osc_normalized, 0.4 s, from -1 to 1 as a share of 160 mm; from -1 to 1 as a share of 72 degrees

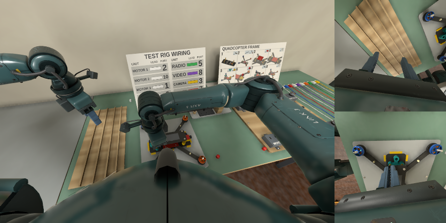R 312 45 65, 0 0 -100, 91 41 0, 5. L 376 286 149, 1 0 -100, -58 -81 -1, 62. Base. Head 0 48. Camera 108 0 479, 67 0 -74, 0 -100 0

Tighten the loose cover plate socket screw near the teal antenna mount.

[0.001, 0.001, -0.003, 0.000, -0.003, 0.615, 0.63, 0.000, 0.000, 0.000, 0.000, 0.000, 0.000, -0.12, 0.000, 0.000, 0.000, 0.000, 0.000]
